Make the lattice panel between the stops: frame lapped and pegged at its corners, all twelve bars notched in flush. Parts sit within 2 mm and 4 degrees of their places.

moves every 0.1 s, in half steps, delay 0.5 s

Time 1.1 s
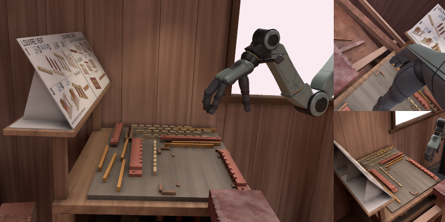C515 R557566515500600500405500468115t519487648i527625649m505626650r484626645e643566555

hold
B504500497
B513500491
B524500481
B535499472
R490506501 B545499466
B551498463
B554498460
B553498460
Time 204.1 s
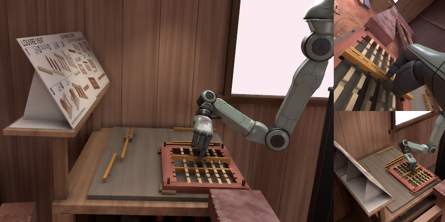C515 R542629561481596480497479402000t519542649i521569651m508553585r487548576e625613584

hold
hold
hold
R498500501501500496500
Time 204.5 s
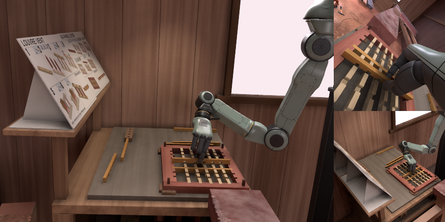C515 R542632562483597482498481402000t519542649i521569651m508553585r487548576e624613584

R498502501501500491500
R498506501
R500510500
R502512499
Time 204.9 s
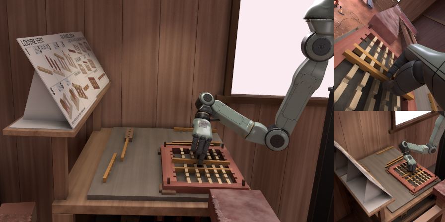C515 R542633562483597482498481402000t519542649i521569651m508553585r487548576e625613583

R500512500
R500512500
R500510500t500503499
Rt500501500i500499500
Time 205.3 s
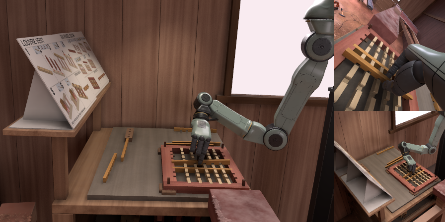C515 R541634562487598482497482402000t519542649i521569651m508553585r487548576e623613584

Rt500499500i500501500
hold
Rt500499500i500501500
Rt500499500i500501500
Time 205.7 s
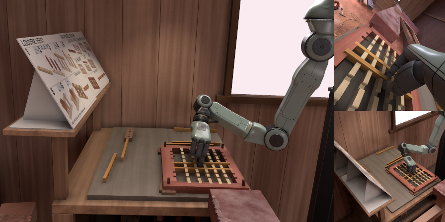C515 R542636562487598482497482402000t519543649i521569651m508553585r487548576e624613584

Rt500497500i499503500
Rt500496500i499504500
Rm500500501r500500501
Rt501499500m500500502r500500503
Rm500500503
Rr500500502
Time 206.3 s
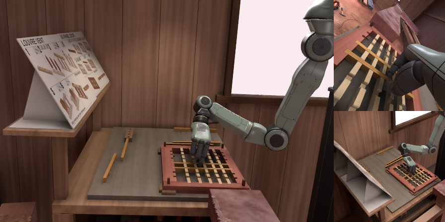C515 R542637562487598482497482402002t519541649i521571651m508553585r487548576e624613583

R500496500m500500502r500500501
R498472501
R494448502500504500500m500500501
R473460514500516500500t500499500i500501500
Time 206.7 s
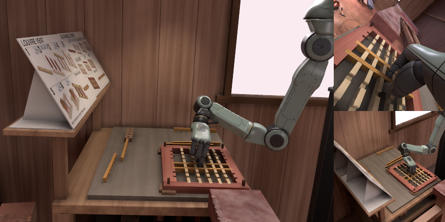C515 R542637562487598482497482402007t519538649i521575651m508553587r487548578e624613583

R448484527502530499500
R437496533503536501500r500500501
R437500533505536502500
R437500533505538502500
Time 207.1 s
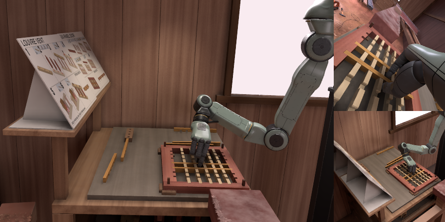C515 R541632562486598483497482402007t520538649i521575651m508553589r487548579e622612584

R437500533504538501500
R435502533504538501500
R435500531505538502500
R437500531505536502500
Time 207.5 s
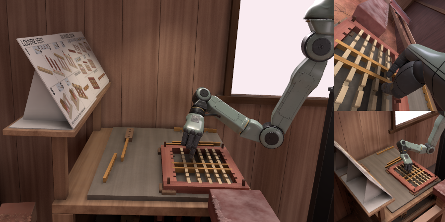C515 R530629568483598487475483405008t519537649i521576651m508553589r487548580e618611586

R437500531505536502500
R435500531504538501500
R435500533504538501500
R435500533504538501500
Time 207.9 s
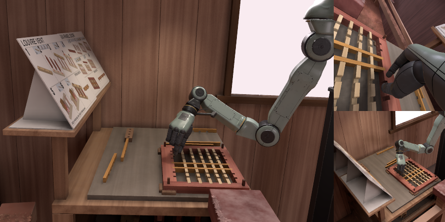C515 R517629574481598495452486413008t519537649i521576651m508553589r487548580e615610587

R435502531504538501500
R435500531504536501500
R435500531504536501500
R435500531506538500500
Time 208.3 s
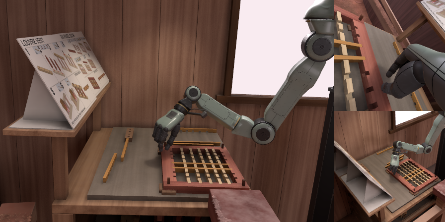C515 R501629582481598504427489432008t519537649i521576651m508553589r487548580e607606587

R435500531506538498500
R433500532504538499500
R433502532504536499500
R437506533504536499500
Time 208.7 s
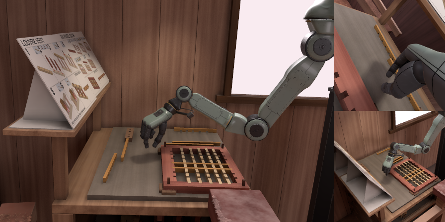C515 R487629590485598511411491455008t519537649i521576651m508553589r487548580e599602587

R440510529504534499500
R456516520504524501500
R472520512503514501500
R489514506503508501500
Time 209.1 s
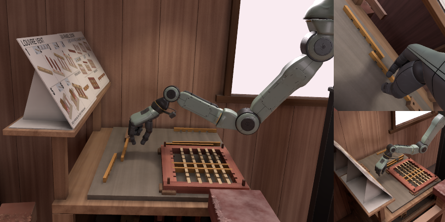C515 R474629596490598516402494479008t519537649i521576651m508553589r487548580e590596586

R496504501
hold
hold
R500514500
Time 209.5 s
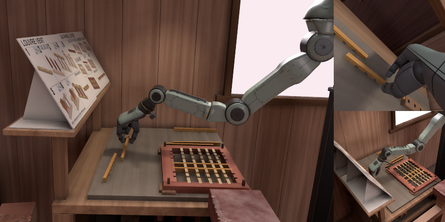C515 R461632603497598520400496503008t519537649i521576651m508553589r487548580e578585585

R500526500
R500528500
R500522500
R502514499
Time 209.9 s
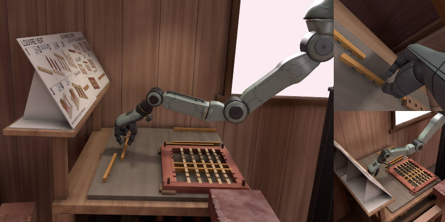C515 R460633603497598521400495506008t519537649i521576651m508553589r487548580e578585585

hold
hold
Rt500503500i500496500
Rt500506500i501492500
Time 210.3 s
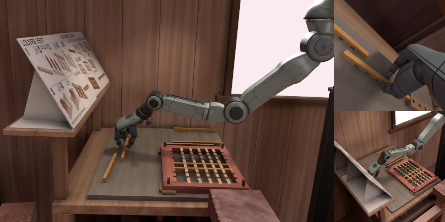C515 R460638603497598521400495506008t519537649i521576651m508553589r487548580e578585585

Rt500506500
Rt500506499i501492499
Rt500501499i501496499
Rt500503499i501495499m500500499r500500498
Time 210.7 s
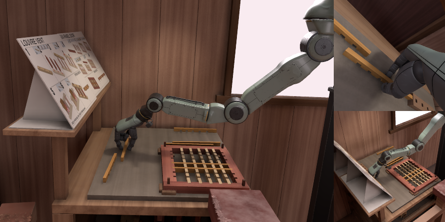C515 R460639603497598521400495506008t519537649i521575651m508553589r487548580e578586585

R500494500m500500497r500500497
R500472500
R504448499500498500500m500500497r500500498
R520440485500488500500
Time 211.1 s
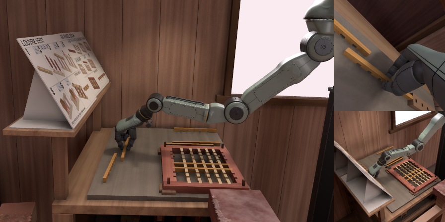C515 R460639603497598521400495506000t519542649i522568651m508553589r487548580e578586585

R538450470499478498500
R553472458499472498500
R560490454500468500500
R564500452499466498500
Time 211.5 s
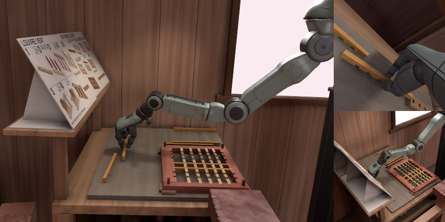C515 R460633603496598521400495505000t519541649i522568651m508553586r487548577e578586585

R563502450499466498500
R561504451499464498500
R561504451499464498500t501503499r500501499
R563502450499466498500
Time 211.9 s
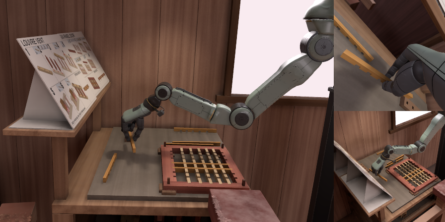C515 R469626596492598520401495488000t519541649i522568651m508553585r487548576e584591584

R563502450499466496500
R564502452497464497500
R564502452497464499500
R563504450499466498500
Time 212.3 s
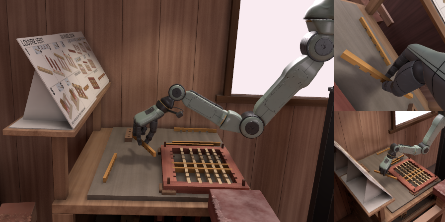C515 R483626586487597518408495462000t519541649i522568651m508553585r487548576e595600583

R561504451499466498500
R561502451499464498500
R561502451499464496500
R563502450499466496500
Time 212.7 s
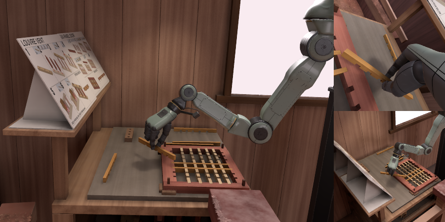C515 R499625574482598513423495437000t520541649i522568651m508553585r487549575e607606581

R563502450499466498500
R563502450499464498500
R561502451499464498500
R561502451499464498500
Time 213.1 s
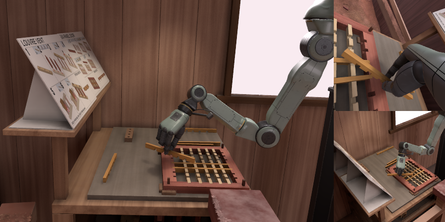C515 R511626564480598509440495420000t520541649i522568651m508553585r487549575e612609580

R561504451499466496500
R558506454499468498500
R551510459499470498500
R538514470499478498500
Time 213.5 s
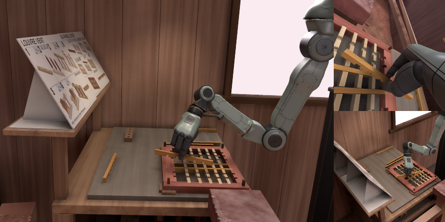C515 R525626553478598504462495407000t520541649i522568651m508553585r487549575e618611579

R525516481499486498500
R511510490
R503504497499498498500
hold
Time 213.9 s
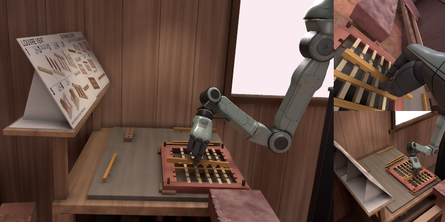C515 R538626543478598499487496401000t520541649i522568651m508553585r487549575e623613577

hold
R500508500493502498500
R502514499489504498500
R503514501493502498500
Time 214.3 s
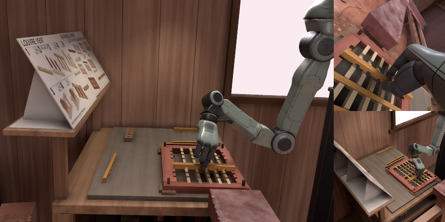C515 R542629539479598497496496400000t520541649i522568651m508553585r487549575e626614576

R500512500
R500512500
R500510500
hold
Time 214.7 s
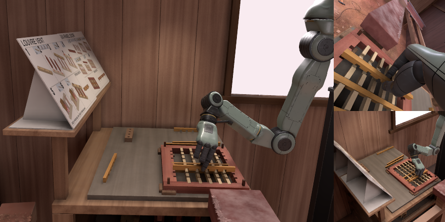C515 R543630539480598494495492400000t520541649i522568651m508553585r487549575e627614576

hold
R500500500
hold
hold
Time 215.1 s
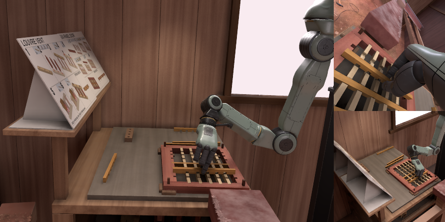C515 R543633539481598492495491401000t520541649i522568651m508553585r487549575e629614577

R500504500
R500510500499500503500
R500512500
R500512500
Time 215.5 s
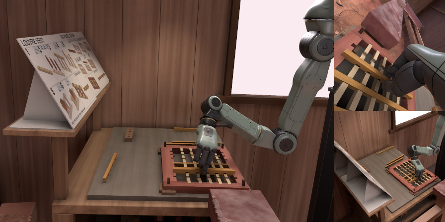C515 R543633539481598492495491401000t520541649i522568651m508553585r487549575e629614577

R500512500
R500510500t501503500i500498499
R500506500t500501500i500499500
Rt500499500i500501500
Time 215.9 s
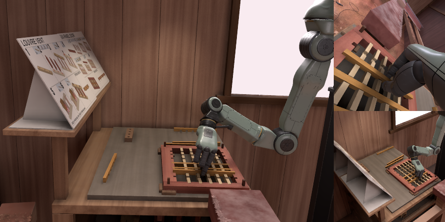C515 R543635539480598491495490401000t520541649i522567651m508553585r487549575e630614577

hold
Rt500499500i500501500
Rt500499500i500501500
Rt500496500i499503500
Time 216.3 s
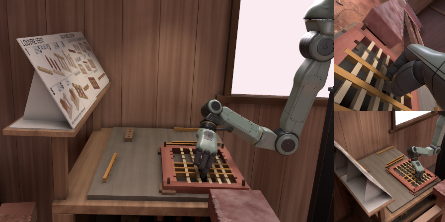C515 R543637539480597491495490401000t520541649i522568651m508553585r487549575e631615577

Rt500494499i499506499m500500501r500500501
Rt500496499m500500503r500499503
Rt500498500
R500494500i500501500m500500502r500499503
R500472500t500501500m500500502
R494450502500502500500t501499500i500501500
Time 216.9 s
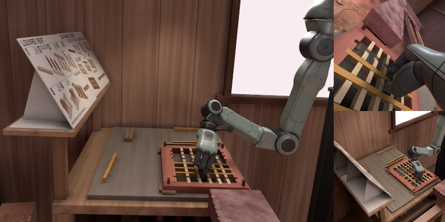C515 R543637539480597491495490401005t519538649i521570651m508553585r487549575e631615577

R472458505499514498500t501500500
R448480508501526496500t500501500
R435494508501532496500
R433498509501534496500t500502500
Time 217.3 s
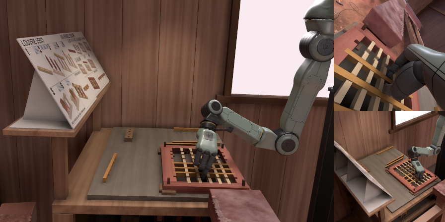C515 R543636539480598491495490401010t519534649i521574650m508553588r487548579e630614577

R433500509501534496500t500501500
R433500509501534497500
R434500510499534498500
R434500510499534498500
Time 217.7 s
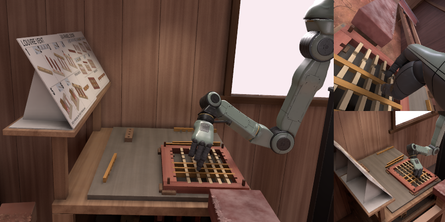C515 R535629540481598494481491402010t520535649i521575650m508553590r487548579e623613576

R433500509499534496500
R433500509499534496500
R432500511499536498500
R432500511499536498500
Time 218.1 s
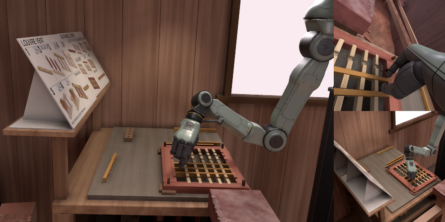C515 R520629542483599499456492410009t520536649i521575650m508553590r487548580e615610576

R433500509499534498500
R433500509497534499500
R432500511497534499500
R432500511497534499500
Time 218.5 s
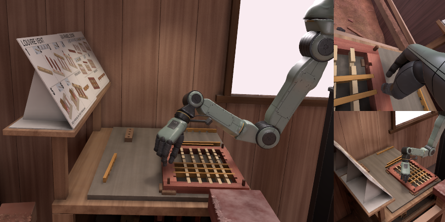C515 R507629544487599502437493423009t520536649i521575650m508553590r487548580e608607575

R432500511497534499500
R434500510497534499500
R434500510497536499500
R434500510497536499500
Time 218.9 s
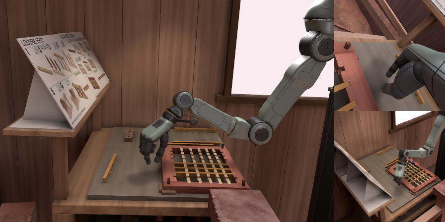C515 R490629547491600503417495445009t520536649i521575650m508553590r487548580e597601572

R432500511498534501500
R434502510498534501500
R436506510496534501500
R441510508496530501500
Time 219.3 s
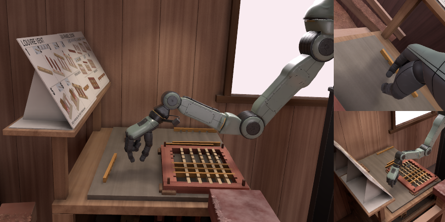C515 R475629549495600503405496469009t520536649i521575650m508553590r487548580e587593570

R458516506498522501500
R474520505500514500500
R488514502
R497504499501502502500
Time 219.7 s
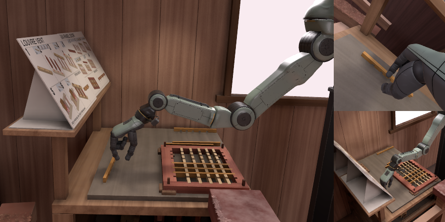C515 R462629551497600502400497492009t520536649i521575650m508553590r487548580e578585568

hold
hold
R498514501
R498526501
